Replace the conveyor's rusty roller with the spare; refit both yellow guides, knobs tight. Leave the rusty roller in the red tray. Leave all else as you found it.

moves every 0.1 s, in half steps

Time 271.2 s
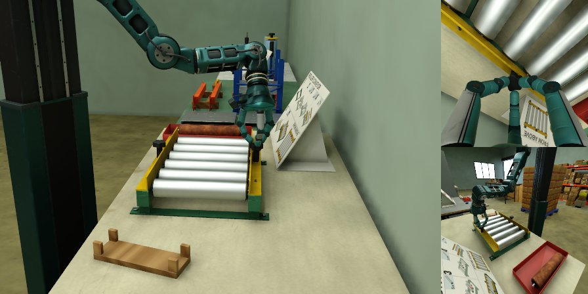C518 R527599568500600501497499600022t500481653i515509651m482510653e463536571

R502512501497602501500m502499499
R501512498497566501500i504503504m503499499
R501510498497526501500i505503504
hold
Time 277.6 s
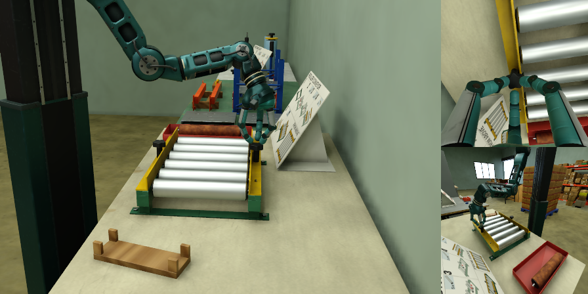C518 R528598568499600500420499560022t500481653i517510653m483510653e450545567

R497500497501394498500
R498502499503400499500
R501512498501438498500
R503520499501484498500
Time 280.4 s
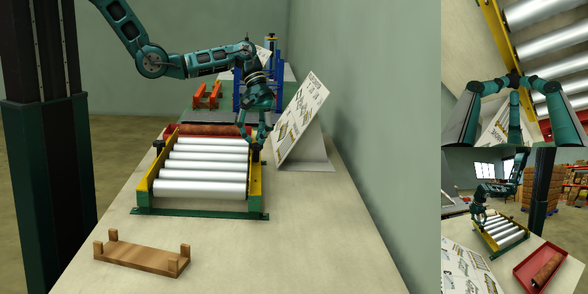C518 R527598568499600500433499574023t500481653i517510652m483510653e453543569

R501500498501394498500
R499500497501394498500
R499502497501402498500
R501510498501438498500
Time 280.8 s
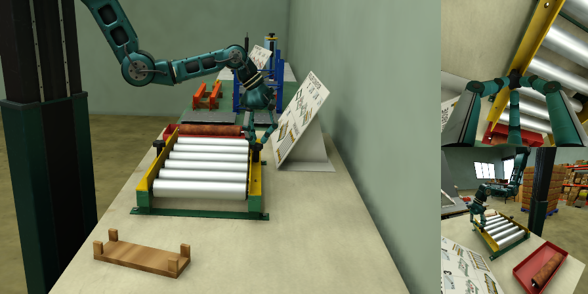C518 R527598568500600500401500511023t500481653i517510652m483510653e445548563

R500518500500484500500
R498518499499540502500
R497514501501582503500
R499512502502604501500i501500502
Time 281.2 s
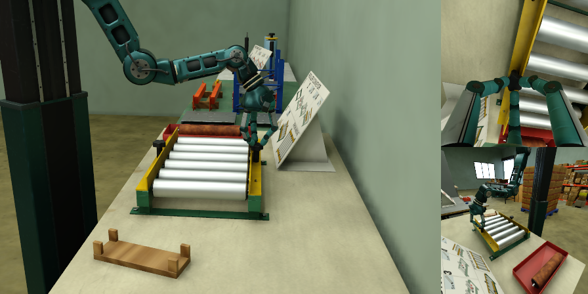C518 R527600568500600501410500544022t500481653i516509651m482510653e446547565

R499512502500610500500m501499500
R499512502497610501500
R501512503499608502500i502501503
R502512501499608502500m502499499
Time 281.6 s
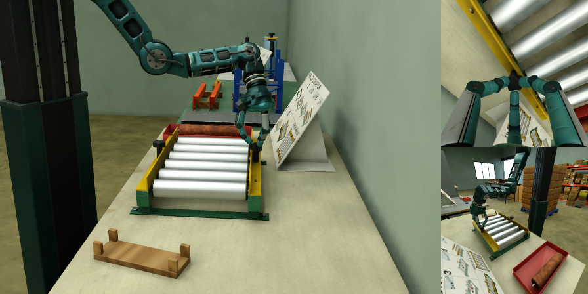C518 R527599568500600501468499595022t500481653i516509651m482510653e456541569

R502512501497610501500
R502512501497610501500
R503510499497602501500i503502503
R501502498497566501500m502499499
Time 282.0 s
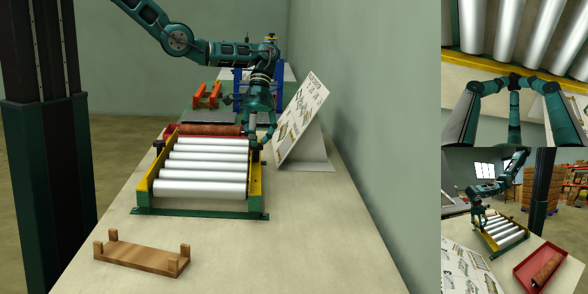C518 R527599568500600501539499592021t500481653i515509652m483510653e470529572

R501492496498518499500i504502504
R501492498500462500500i504503503
R498496499500420500500
R496498499498400499500i500500499m499500501
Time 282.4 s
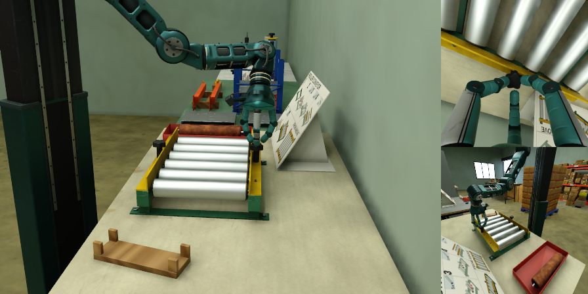C518 R528599568500600501505499600023t500481653i519511655m484509652e466533571

R496498499498394499500i498499498
R498500499498394499500
R498500499500394500500
R499500497500394500500
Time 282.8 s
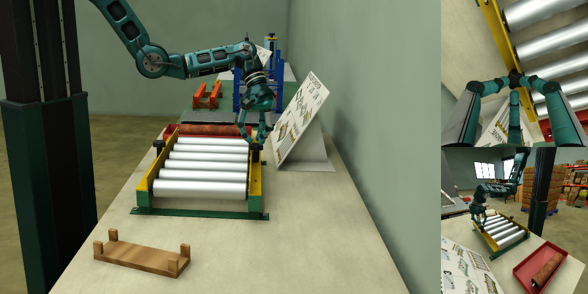C518 R527598568499600500433499574022t500481653i517510653m483510653e453543569

R499500497501394498500
R499500497501394498500
R498502499501400498500
R501512498501438498500
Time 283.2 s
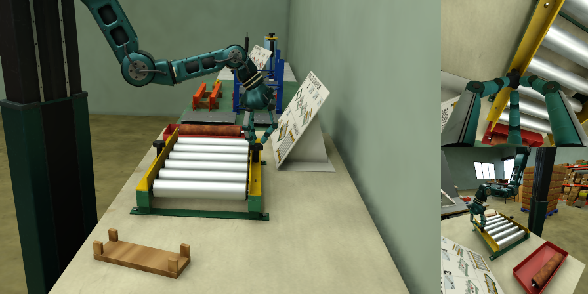C518 R527598568500600500401500511022t500481653i517510653m483510653e445548564

R503520499500484500500
R500518500501540503500
R498514499499584502500
R501514498499604502500
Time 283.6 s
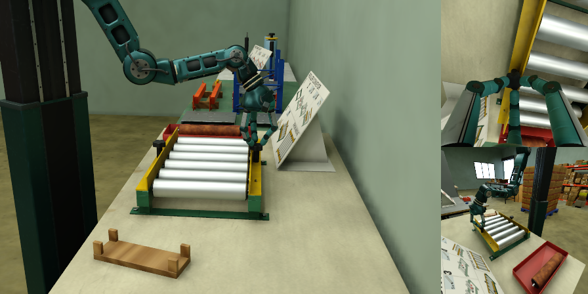C518 R527600568500600501407500536021t500480653i517510653m485509651e446547565

R501514498497608501500
R501512498497610501500m498501502
R499512497497610501500i500500499m497502502
R499512497497610503500
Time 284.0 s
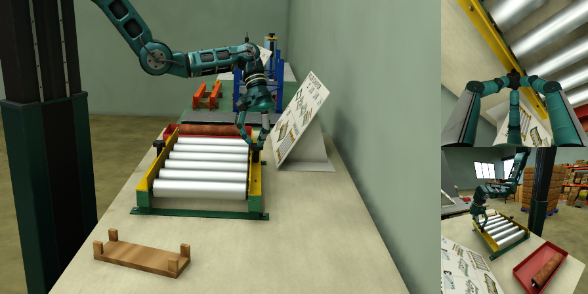C518 R528600569501600501468499595021t500480652i517510652m485509651e456541569

R499512497499608504500
R499512497499608504500
R497510497499602504500i500500501m496502503
R497500497497566503500m495503503
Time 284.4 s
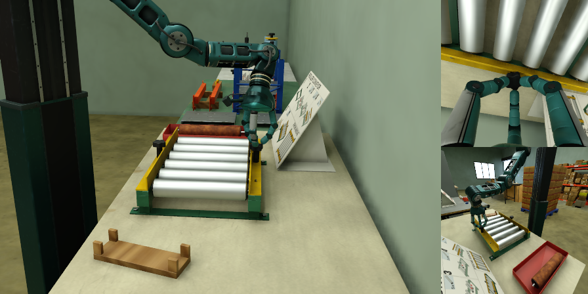C518 R528600568501600501539499592022t500480652i517510652m485509652e470529572

R497492497499520504500t500501500
R499492497499464502500m495503503
R498494499500420500500m497501501
R496498501498398499500m502499499
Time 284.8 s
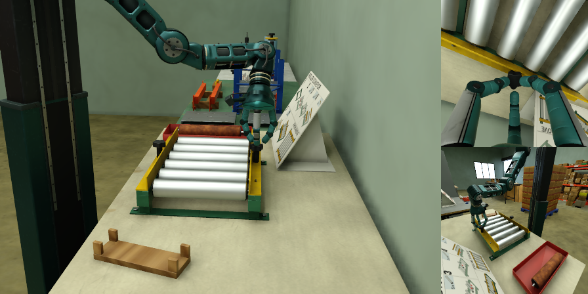C518 R528598568500600501505499600024t500481652i517510653m480511654e466533571

R496498499498394499500
R496500499498394499500
R499500497500394500500m502499499
R501502498500394500500
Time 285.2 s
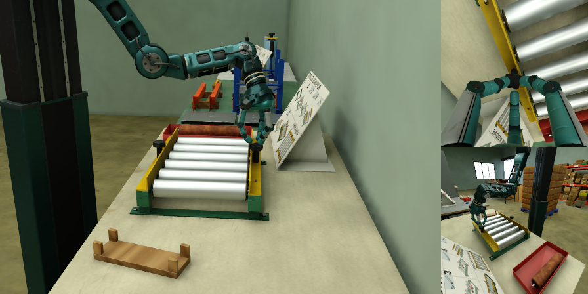C518 R527598568499600500433499574022t500481652i517510653m483510653e453543568

R501500498500394500500t500499500
R498500499500394500500
R498502499501402498500
R501512498501438498500
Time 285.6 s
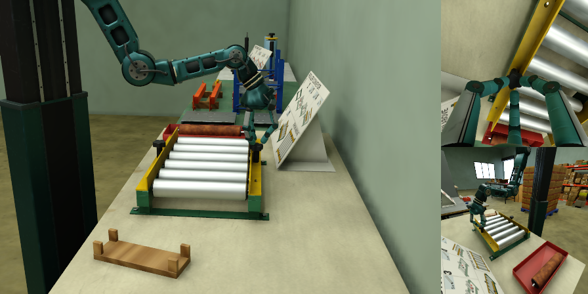C518 R527599568500600500401500511023t500480652i517510653m483510653e445548564

R501520498501484498500
R498516499502538501500
R498514499501582503500
R499514502501604503500
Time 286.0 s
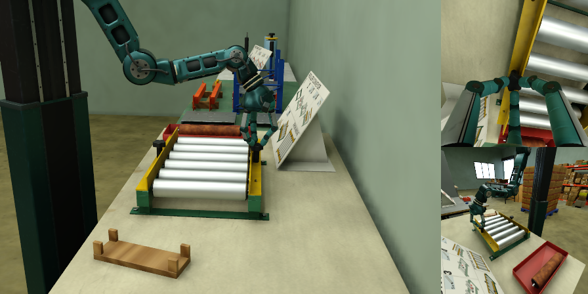C518 R527600568500600500410500544022t500480652i515509651m482510653e446547565

R501512503500610500500
R501512503498610499500i502501502
R501512503497608501500i502501502
R502512501499610502500i503502502m502499499
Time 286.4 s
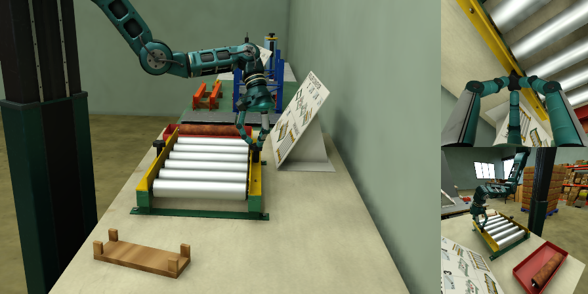C518 R527600568500600501467499595022t500480652i515509651m482510653e456541570

R502512501499610502500i503502503
R502512501497610501500
R501512498497602501500
R501510498497564501500t500501500i504502503
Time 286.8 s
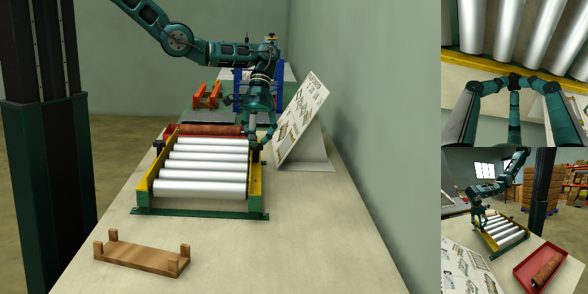C518 R527600568500600501539499592022t500480652i515509651m483510653e470529572

R501510496497526501500i504503504
Ri505503504m502499499
hold
R499510497
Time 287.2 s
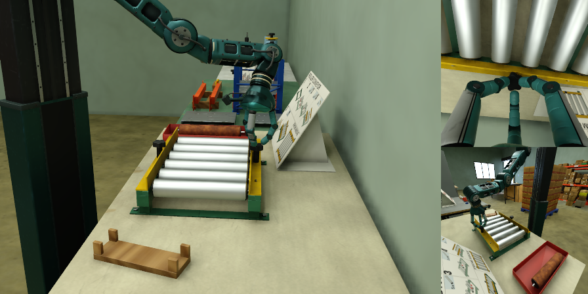C518 R527600568500600501543499590021t500481652i515509652m483510652e473526571

R499502497
R501494498498494499500i506503503m502499499
R500492500498460499500i506503503
R498496499498420499500m500500501
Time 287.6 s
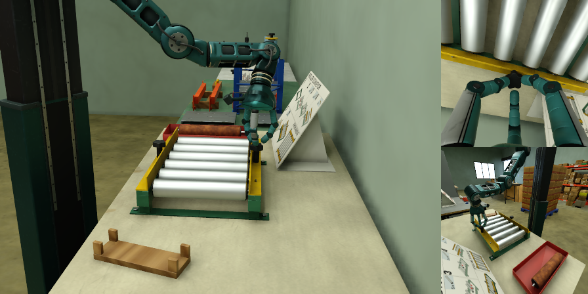C518 R528599568500600501524499597024t500481652i520512655m484509652e469530571

R496498499498402499500i498499499m499501501
R496498499498398499500i496498497
R498500499498396499500
R499502497500396500500
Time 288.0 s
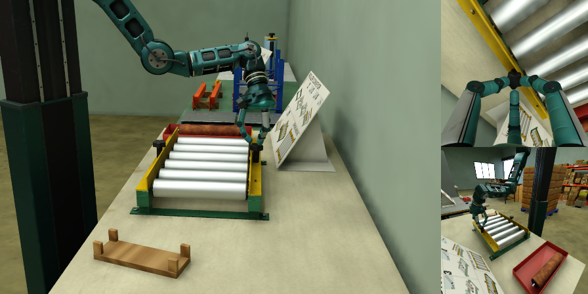C518 R527598568499600500451500587022t500481652i517510653m483510653e456541570

R499502497500396500500
R499502497501404498500
R499510497501440498500
R500518500501486498500
